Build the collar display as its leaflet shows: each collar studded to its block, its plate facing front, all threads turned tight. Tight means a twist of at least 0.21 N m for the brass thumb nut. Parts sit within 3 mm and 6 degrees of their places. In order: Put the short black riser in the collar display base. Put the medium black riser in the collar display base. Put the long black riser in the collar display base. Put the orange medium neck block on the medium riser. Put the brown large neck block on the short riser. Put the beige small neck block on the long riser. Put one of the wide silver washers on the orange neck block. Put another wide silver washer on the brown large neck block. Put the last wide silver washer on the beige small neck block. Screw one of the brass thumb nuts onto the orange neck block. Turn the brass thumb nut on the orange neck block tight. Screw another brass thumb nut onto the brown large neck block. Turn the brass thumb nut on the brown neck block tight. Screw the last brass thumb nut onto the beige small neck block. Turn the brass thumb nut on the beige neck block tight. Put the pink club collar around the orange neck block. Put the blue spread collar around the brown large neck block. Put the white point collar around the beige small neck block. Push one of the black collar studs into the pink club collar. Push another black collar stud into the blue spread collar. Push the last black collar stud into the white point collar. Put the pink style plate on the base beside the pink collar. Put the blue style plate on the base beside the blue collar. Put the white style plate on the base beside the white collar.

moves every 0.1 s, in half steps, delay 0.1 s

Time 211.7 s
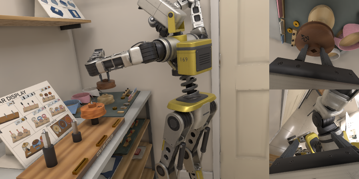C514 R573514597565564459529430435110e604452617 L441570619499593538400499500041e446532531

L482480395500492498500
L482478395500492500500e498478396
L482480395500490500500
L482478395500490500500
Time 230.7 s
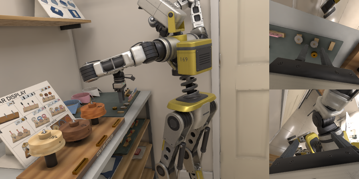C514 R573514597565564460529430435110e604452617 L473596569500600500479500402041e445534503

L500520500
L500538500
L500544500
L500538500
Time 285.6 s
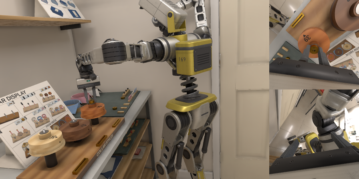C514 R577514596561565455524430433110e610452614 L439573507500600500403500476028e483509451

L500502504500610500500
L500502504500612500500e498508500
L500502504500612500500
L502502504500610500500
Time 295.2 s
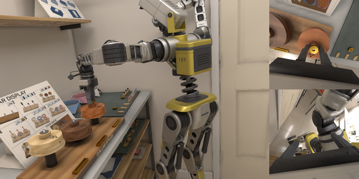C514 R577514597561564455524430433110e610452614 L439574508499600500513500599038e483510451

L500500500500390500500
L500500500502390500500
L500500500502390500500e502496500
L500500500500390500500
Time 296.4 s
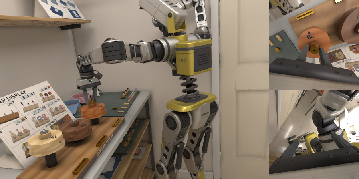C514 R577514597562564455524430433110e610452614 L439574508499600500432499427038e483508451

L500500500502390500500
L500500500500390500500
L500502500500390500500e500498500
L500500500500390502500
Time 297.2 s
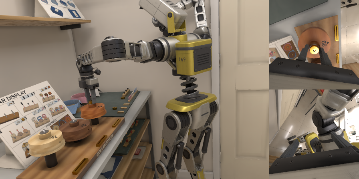C514 R577514597562564455524430433110e610452614 L439574508499600500580501439038e483507451

L500500500500390500500
L500500500502390500500e500502500
L500500500502396500500
L500500500500436500500
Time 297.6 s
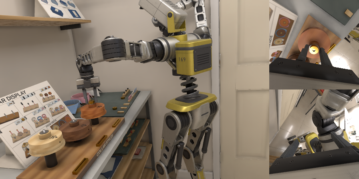C514 R577514597561565455524430433110e610452614 L439574508499600500598501518038e483506451

L500500500500478500500
hold
L500500500500500502462
hold
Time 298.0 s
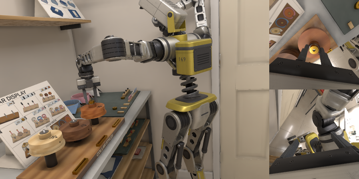C514 R577514597561564455524430433110e610452614 L439574508499600500593501537038e483506451

hold
hold
L500500500500508498500
L500500500500546498500
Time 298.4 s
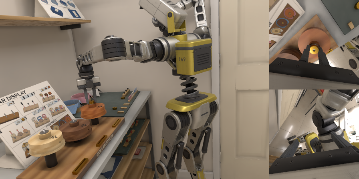C514 R577514597561564455524430433110e610452614 L439574508499600500593501536028e483506451

L500500500500586500500e500506500
L500500500498602500500
L500500500498606500500
L500500500498608500500e498508500
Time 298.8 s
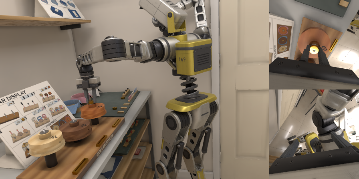C514 R577514597562564455524430433110e610452614 L439574508499600500597501474028e483506451

L500500500498608500500
L500500500500606500500
L500500500500606500500
L500500502498606500500e498506500
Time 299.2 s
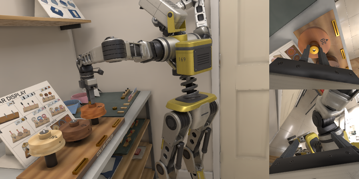C514 R577514597561564455524430433110e610452614 L440574508499600500547501412028e483507451

L498500502498608500500
L498500502498608500500
L498500502498606500500e498504500
L498500502498606500500
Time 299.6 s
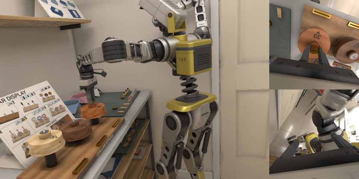C514 R577514597562564455524430433110e610452614 L440574507499600500469500405028e483507451

L498500502498608500500
L500500502498610500500e498504500
L502500500498608500500
L502500500498608500500e500508498
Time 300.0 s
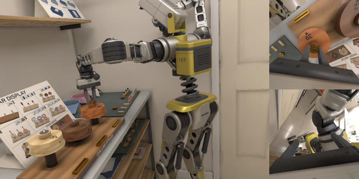C514 R577514597561564455524430433110e610452614 L439574508499600500410499457027e483508451

L500500500498610500500
L500502502500610500500
L500502500500610500500e500504500
L500500498498610502500
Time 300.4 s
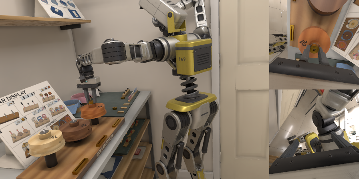C514 R577514597561565455524430433110e610452614 L440574508500600500407500536027e483509451

L500500500498610502500
L498500500500610500500e500502500
L498500500500602500500
L498500500500564500500
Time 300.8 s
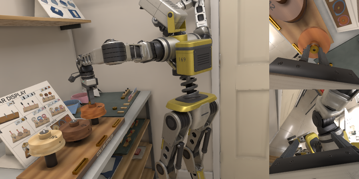C514 R578514597561564455524430433110e610452614 L440574508500600500461500592027e483509451

L500500502500524500500
hold
hold
L500500502500504500515
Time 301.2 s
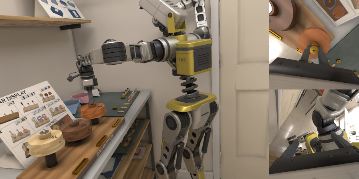C514 R577514597561564455524430433110e610452614 L439574507499600500477500597027e483509451

hold
hold
hold
L500500498500476500500
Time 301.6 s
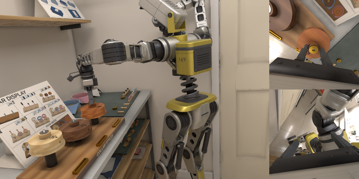C514 R577514597561564455524430433110e610452614 L439574508499600500479500598042e483509451

L500500500500430500500e502502498
L500500500502400500500
L500500500502392500500e500502500
L500500500500390500500
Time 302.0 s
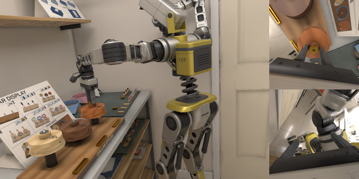C514 R577514597561564455524430433110e610452614 L439574508499600500431499572042e483509451

L500502500500390500500
L500500500500390500500e500500500
L500500500500390500500
L500500500500390500500
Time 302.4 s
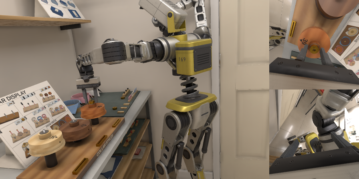C514 R577514597562564455524430433110e610452614 L439574508499600500400499497042e483509451

L500500500500390500500e502498498
L500488500502416502500
L500468500502460500500
L503456514500484500500
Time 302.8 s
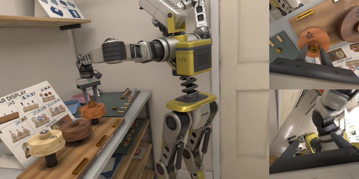C514 R577514597562564455524430433110e610452614 L439572508499600500425499434042e483508451

L504456542500482500500
L506474568500474498503
L507500584500470498500
L509518590500466498500
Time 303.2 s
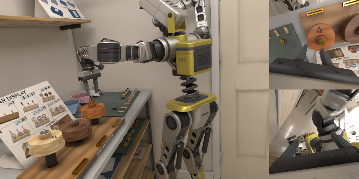C514 R577514597561564455524430433110e610452614 L441565518500600500436500423045e477509454

L513524589500464500500
L515524589500464500500
L519522589502464500500
L521522589502464500500
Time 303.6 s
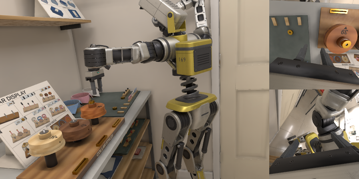C514 R577514597561564455524430433110e610452614 L444570538500600499459500409045e461513466

L525522587500464500500
L525524587500464500500
L525524587502464500500e457530585
L527522587502464500500
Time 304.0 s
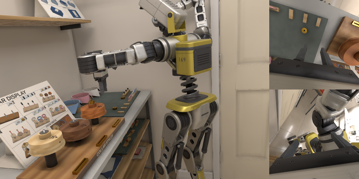C514 R577514597561565455524430433110e610452614 L449575557501600499485499401045e449521483

L527520589500464502500
L527524587500464500500
L525524587502464500500
L527522587502464500500
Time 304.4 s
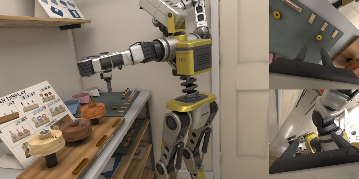C514 R577514597561564455524430433110e610452614 L456580577501600499513499401045e442527504

L527522587500464500500
L527522587500464502500
L527522587502464502500
L525522587502464500500e517514585
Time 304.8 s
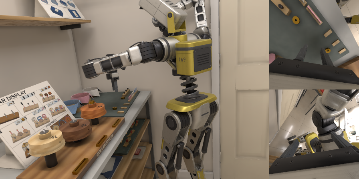C514 R577514597562564455524430433110e610452614 L462585596500600499539499408045e442533524

L525524587502464500500
L525524587502466502500
L527526583500466500500
L520530563500474500500
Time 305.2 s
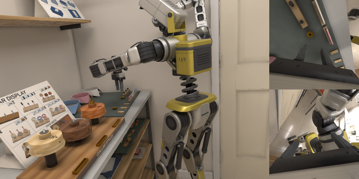C514 R577514597562564455524430433110e610452614 L468590615500600500562500422045e448537543

L508538532502488502500
L500532508
L500516500502500500500
hold
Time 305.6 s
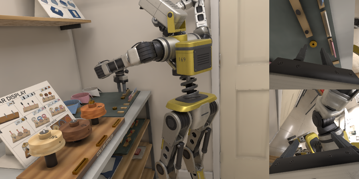C514 R577514597562564455524430433110e610452614 L470597621500600500569500428045e453541551

hold
hold
L496520502
L496542506
L498548504
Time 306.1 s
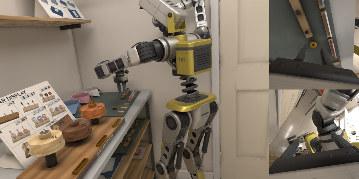C514 R577514597561564455524430433110e610452614 L470599621500600500569500428045e453541551

L498538502
L498522500
hold
hold
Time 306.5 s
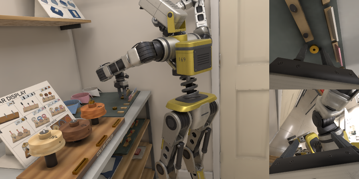C514 R577514597561564455524430433110e610452614 L469607622500600500569500428045e455545552

L500500500500498500460
L500500500500498500460
L500500500500500500460
L500500500500502500490
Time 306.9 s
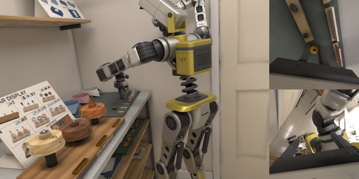C514 R577514597561564455524430433110e610452614 L469607622500600500570500428028e455545552

L500496500500500500490
L500478498500500500490e494486500
L498458492500498500500e486474493
L490452461500494500500
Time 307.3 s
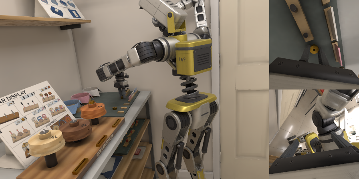C514 R577514597561564455524430433110e610452614 L469605622500600500569500428028e454544552

L482454427500492500500
L477458409500490498500
L476464403498488498500
L476468401498488500500
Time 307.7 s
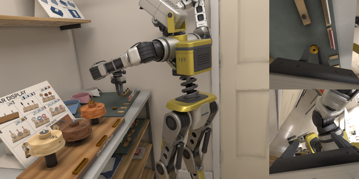C514 R577514597562564455524430433110e610452614 L466595609500600501573501432027e447539539

L474468401498488500500
L474468401498488498500
L476468401498488498500
L474468403500488500500
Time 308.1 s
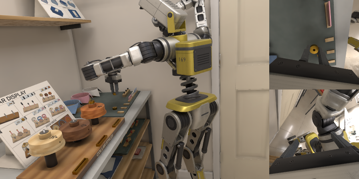C514 R577514597561564454524430433110e610452614 L460588587500600500579500439027e442535517

L474468403500488500500
L474466401498486498500
L476466401498482498500
L476468401500478500500
